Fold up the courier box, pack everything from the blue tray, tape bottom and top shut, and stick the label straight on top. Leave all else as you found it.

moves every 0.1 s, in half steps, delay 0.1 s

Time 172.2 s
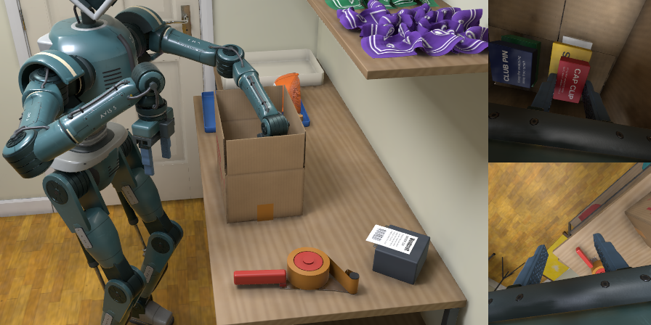C532 R446681532500600500538500592070e381657509 L519744598500600500599500514039e487667662

L500506502500500500510
hold
hold
hold
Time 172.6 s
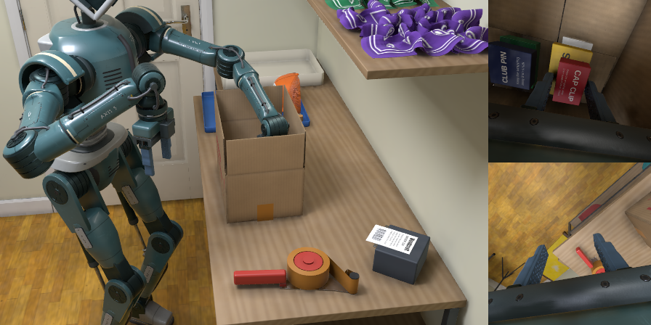C532 R446681531500600500538500592070e382657509 L519745598500600500599500514049e487668662

hold
L500500500
L500470500
L502418500
L502376504
L500366510e517422530
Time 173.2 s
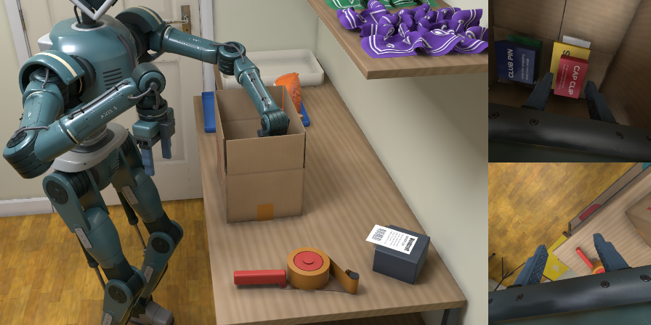C532 R446681531500600500538500592070e382657509 L519737598500600500599500514049e488664664

L497376528
L493390554
L489404580
L488412598
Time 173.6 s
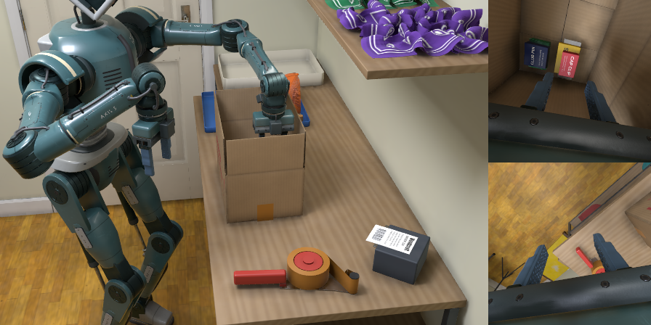C532 R446681531500600500538500592070e381657509 L518712604501600500599500515049e491649674

L486418608e500450610
L484420610
L486428612
L488440616502496500500
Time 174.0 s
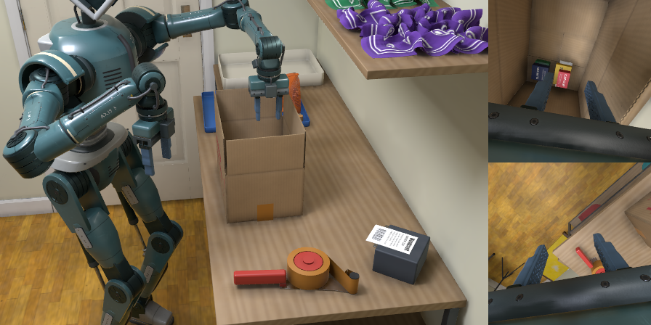C532 R446681531500600500538500592070e381657509 L515694626500600500599500515049e492639697

L492456622502484500500e468486611
L496472628502470502500e460494611
L498486634502462502500
L501496638502460500500
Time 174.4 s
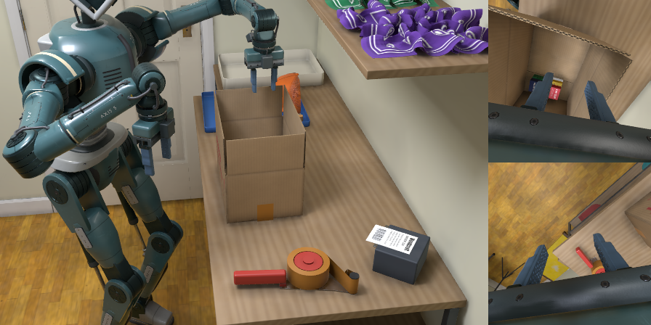C532 R446681531500600500538500592070e381657509 L512684651501600500597500525049e485636720

L504508634502458500500
L508520626500458500500
L514540616502458502500
L520562604502458500500
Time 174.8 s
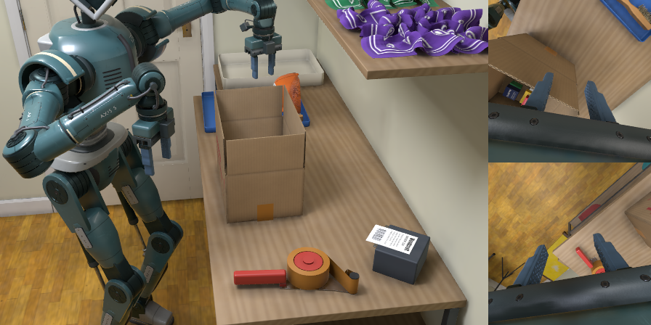C532 R446681531500600500538500592070e381657509 L513685678500600499585500552049e474642741

L528582592502456500500
L532596581502454500500
L533604577500454500500e476522520
L533604579500456500500e482516514
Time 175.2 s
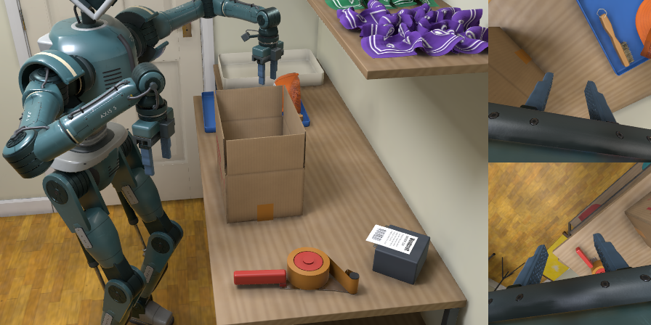C532 R446681531500600500538500592070e381657509 L519704700500600500561500579049e464650751

L536596581500454498500
L536586581502450498500
L538576581502448500500
L539566581500446500500
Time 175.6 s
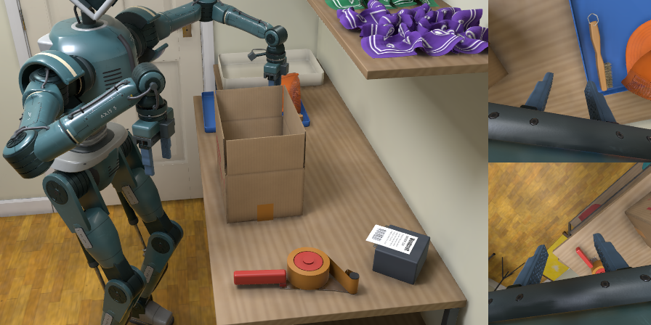C532 R446681531500600500538500592070e382657509 L526724717500600500530500595049e463653752

L539562581500444498500
L540560583502444498500
L531546565502456500500
L517522534
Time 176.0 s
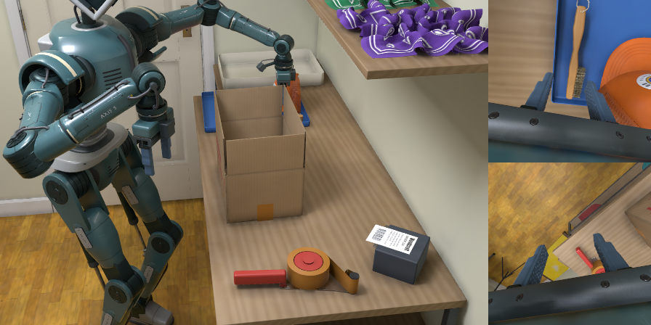C532 R446681531500600500538500592070e382657509 L534735732500600500495500600049e466655750

hold
L500498500500500498500
hold
L500500500
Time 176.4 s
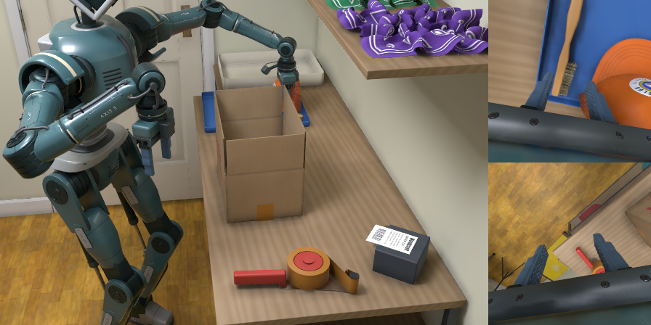C532 R446681531500600500538500592070e382657509 L536738737500600500486500599049e467656749

L512514496500504500500
L534538493500508500500
L540558491500510500500e549524449
L524562496e539524457
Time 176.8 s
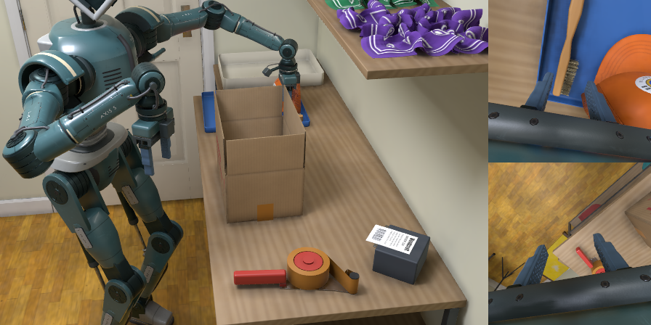C532 R446681531500600500538500592070e382657509 L539741736500600500488500599049e470658746

L506556500500502500500
L498552500
L498538500
L500518500
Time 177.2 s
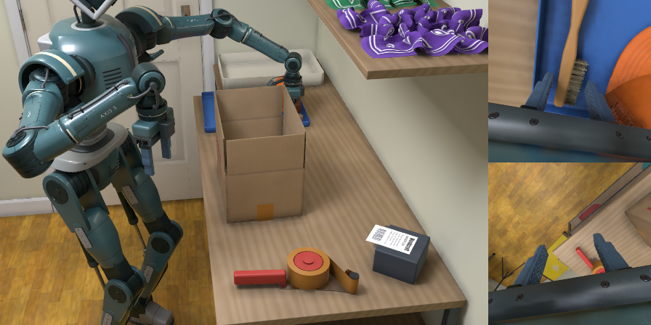C532 R446681532500600500538500592070e381657509 L542754735500600500491500600049e476664738

hold
hold
hold
L500500500500500500497
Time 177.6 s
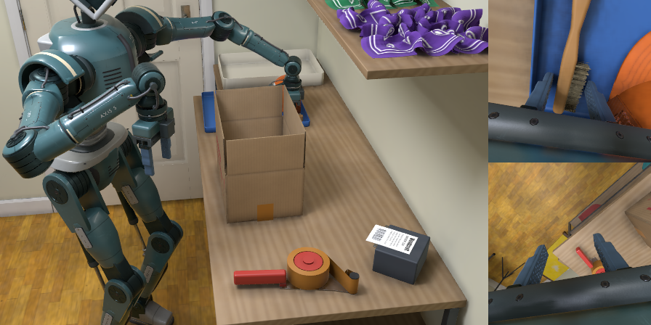C532 R446681531500600500538500592070e381657509 L542755736500600500491500600049e476664738

hold
L500500500500500500497
hold
L500500500500500500497
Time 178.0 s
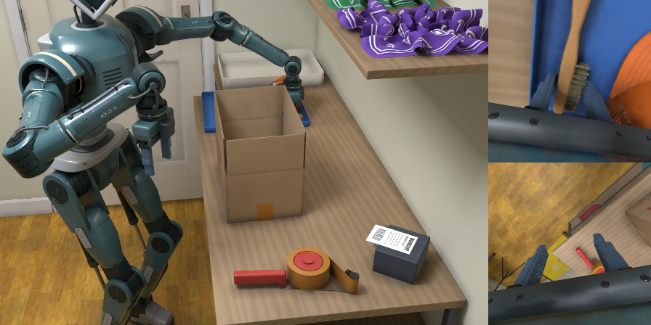C532 R446681531500600500538500592070e381657509 L542755736500600500491500600043e476664738

hold
L500500500500500500497
hold
L500500500500500500497
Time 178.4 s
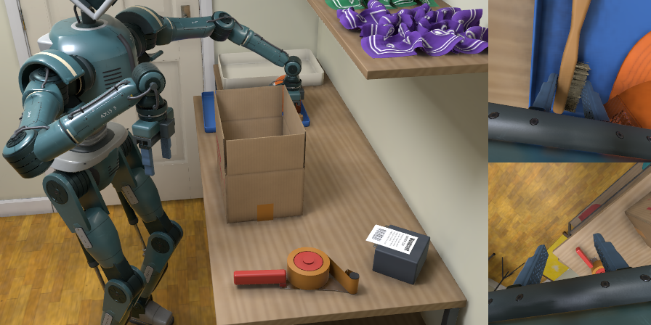C532 R446681531500600500538500592070e381657509 L542755736500600500491500600037e476664738

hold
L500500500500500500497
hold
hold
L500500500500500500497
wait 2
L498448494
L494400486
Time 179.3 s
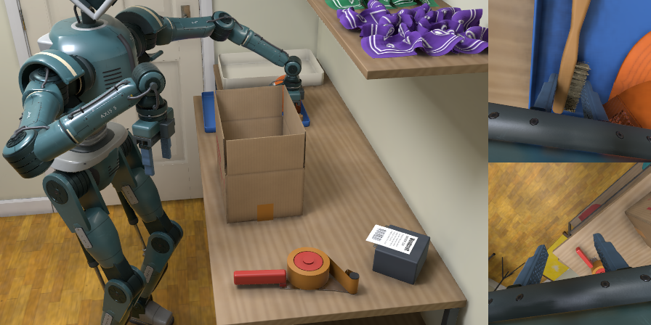C532 R446681531500600500538500592070e381657509 L542755736500600500491500600035e476664738

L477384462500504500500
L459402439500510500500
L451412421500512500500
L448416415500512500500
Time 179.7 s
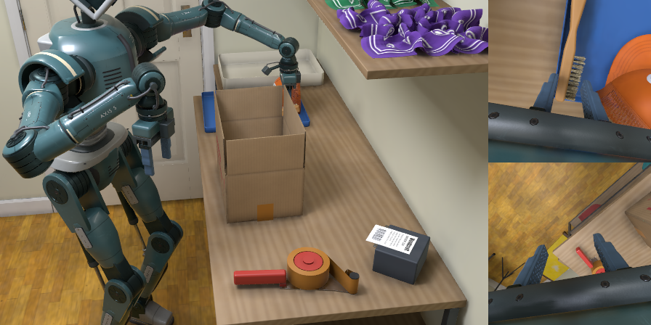C532 R446681531500600500538500592070e381657509 L535731724501600500496500600033e467654749

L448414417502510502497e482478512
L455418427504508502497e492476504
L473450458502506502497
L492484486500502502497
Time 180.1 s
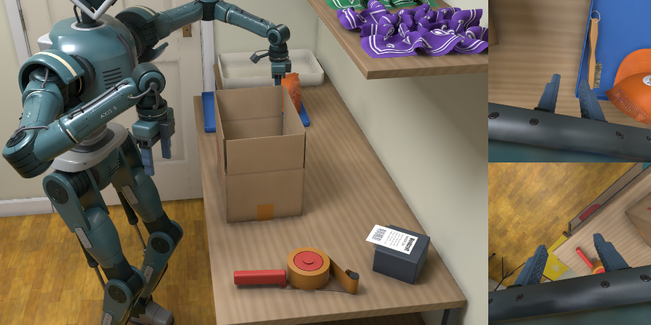C532 R446681531500600500538500592070e381657509 L526716710501600502503498600027e465650751

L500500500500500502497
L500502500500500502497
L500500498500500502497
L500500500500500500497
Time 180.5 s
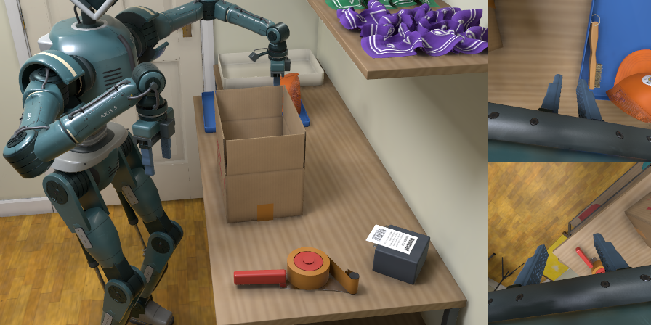C532 R446681531500600500538500592070e382657509 L526716710500600502503498600021e465650751

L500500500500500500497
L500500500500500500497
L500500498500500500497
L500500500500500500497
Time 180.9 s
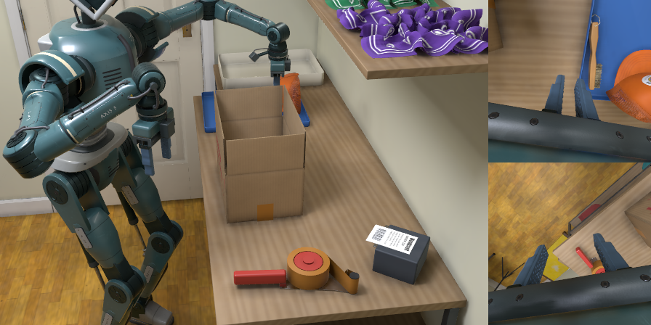C532 R446681531500600500538500592070e382657509 L526716710500600502503498600015e465650751

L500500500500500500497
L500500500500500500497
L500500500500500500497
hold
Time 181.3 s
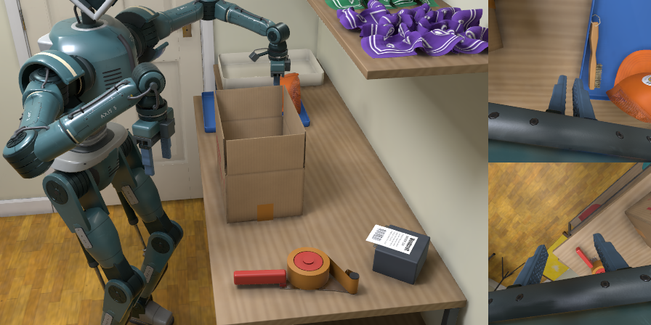C532 R446681531500600500538500592070e382657509 L526716710500600502503498600009e465650751

L500500500500500500497
hold
L502504504500498500540
L511528528500492500540
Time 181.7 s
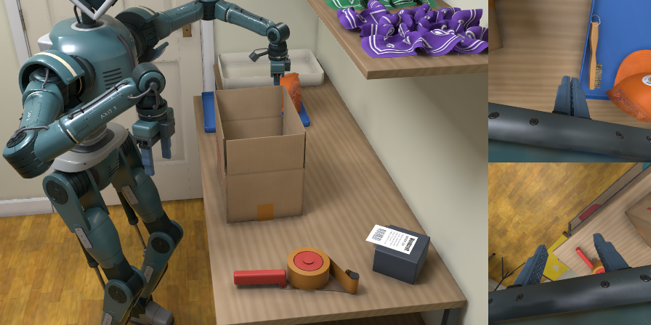C532 R446681531500600500538500592070e382657509 L526716710500600502503498600002e465650751

L519558556498482500540
L525576574498476500537
L527580576498476498500
L527580576498476498500
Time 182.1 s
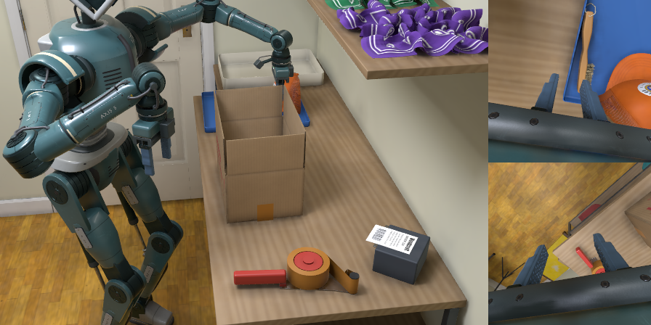C532 R446681532500600500538500592070e381657509 L530728721499600501489499599038e465652751

L523574572498478498500
L515548548500486498500
L506518518
L502502502
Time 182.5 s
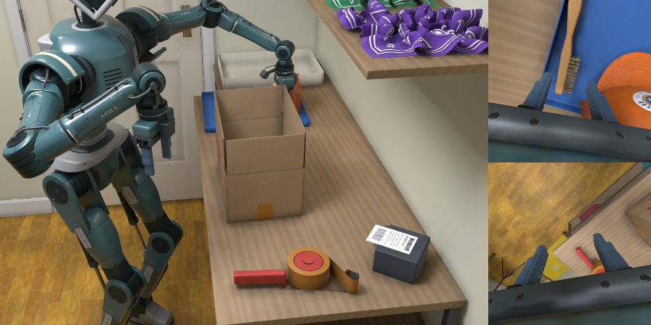C532 R446681532500600500538500592070e381657509 L534740733500600500477500597052e467656749

L500498500500500500500
L500500500
hold
L500502500
L500524500
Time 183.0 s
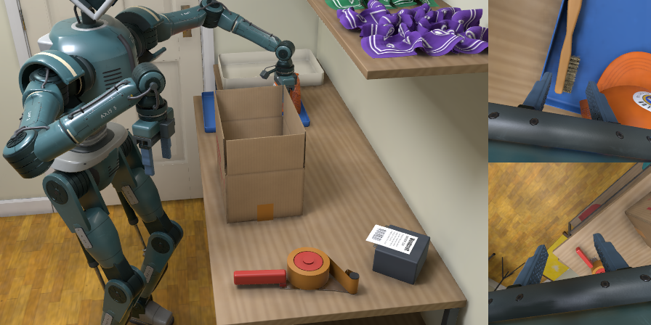C532 R446681531500600500538500592070e381657509 L534740733500600500477500597052e467656749

L500550500
L498558498e520512482
L498550498
L500540500
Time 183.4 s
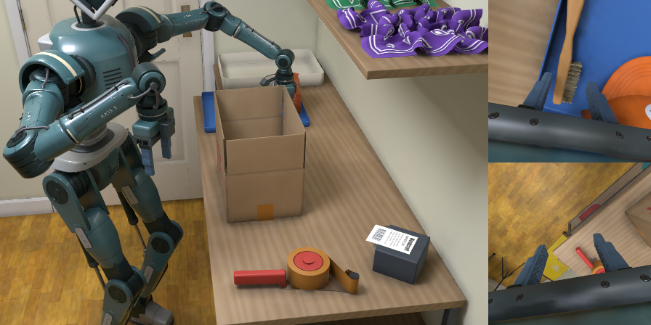C532 R446681532500600500538500592070e381657509 L534749733500600500477500597052e469658747

L498538500
L500524500
L500510500
hold
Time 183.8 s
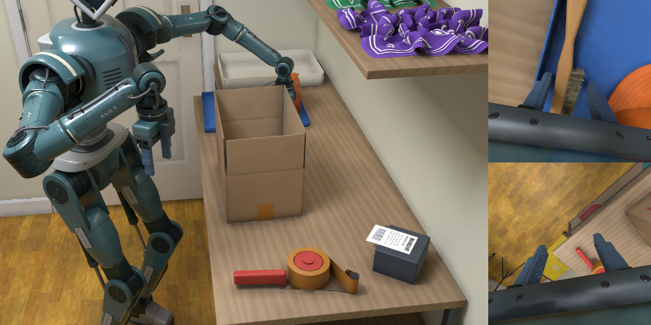C532 R446681531500600500538500592070e381657509 L534756733500600500477500597052e472661744

hold
L500500500500500500495
hold
hold
L500500500500500500495
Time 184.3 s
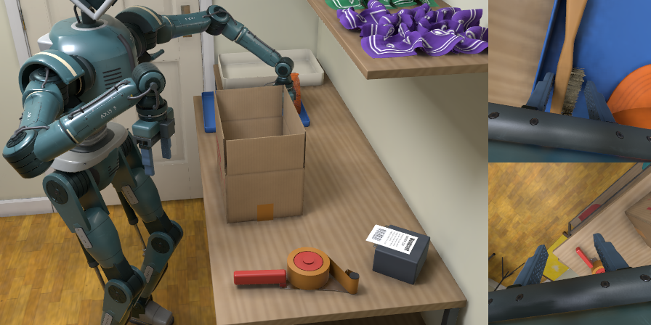C532 R446681531500600500538500592070e381657509 L534756733500600500477500597047e472661744

hold
L500500500500500500495
hold
L500500500500500500495
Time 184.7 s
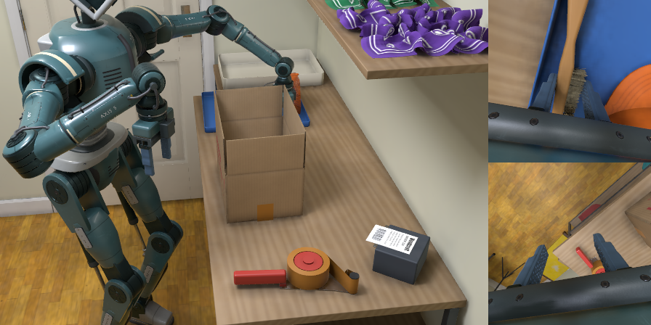C532 R446681531500600500538500592070e381657509 L534756733500600500477500597038e472661744

hold
L500500500500500500495
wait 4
L500446496
L494394486
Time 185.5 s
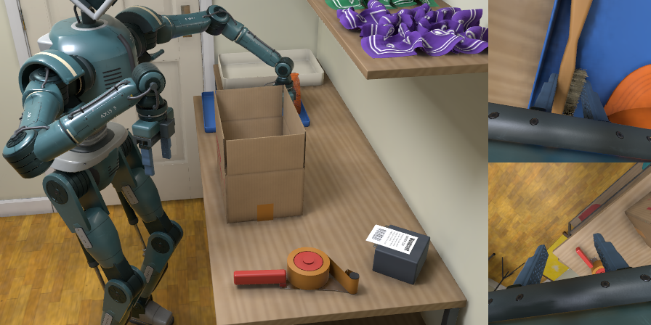C532 R446681531500600500538500592070e381657509 L534752733500600500477500597035e471660745

L479378458500508500500
L465394431500516502500
L458402415500520502500
L458402413500520500500
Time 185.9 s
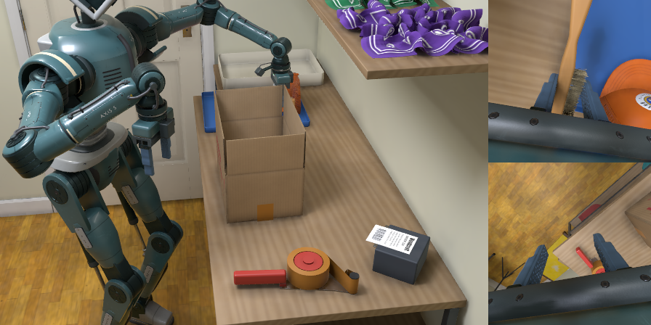C532 R446681531500600500538500592070e381657509 L529732723500600500484500599035e464655751

L458398417504518502500e496478500
L463394421508514504500e510470490
L467390425510512504500
L469388429510512504500
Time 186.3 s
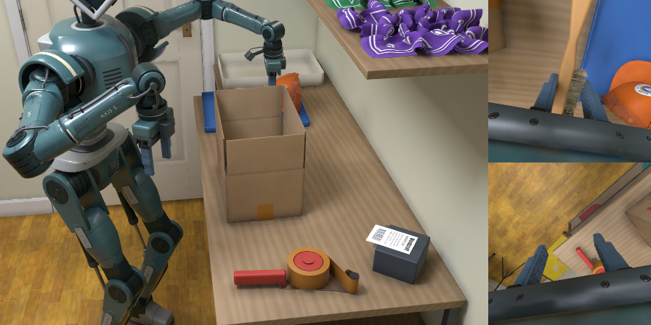C532 R446681531500600500538500592070e382658509 L520708704500600505496495600035e464649751

L469386429510512504500
L471390427512512504500
L474406418512512504500
L480426408510512504500
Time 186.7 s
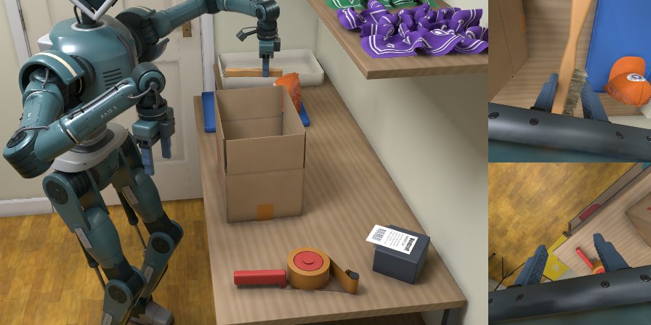C532 R446681531500600500538500592070e382657509 L514685689498599513505487599035e472640742

L486452392508512504500e552450415
L492474380508512504500e552452401
L496490370508512504500
L496502366506512504500
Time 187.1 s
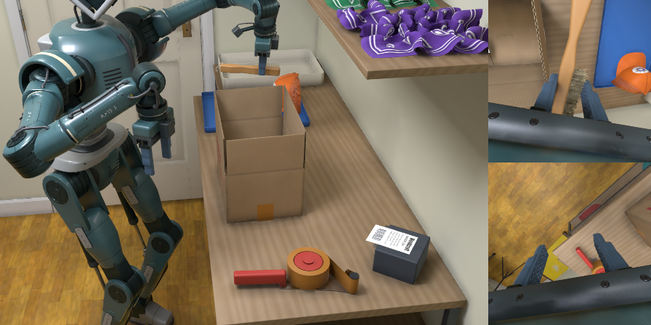C532 R446681531500600500538500592070e382657509 L512678665497598520514481597035e483631722

L498514368504512504500
L502526372502510502500
L506546378494506500500e520512394
L510566382486502498500
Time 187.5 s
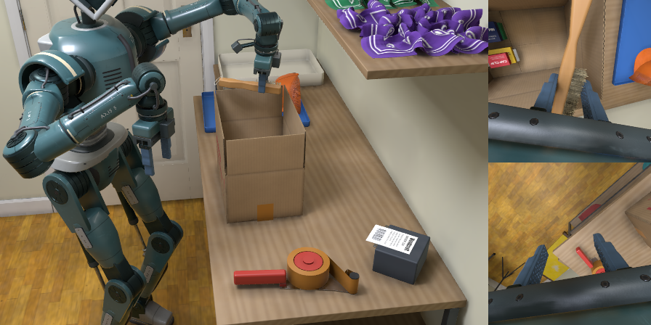C532 R446681531500600500538500592070e382657509 L512682641496597523521479595035e489631702

L514580388480500496500
L516588392478500496500
L516592396478500496500
L516596400480500496500e499556434
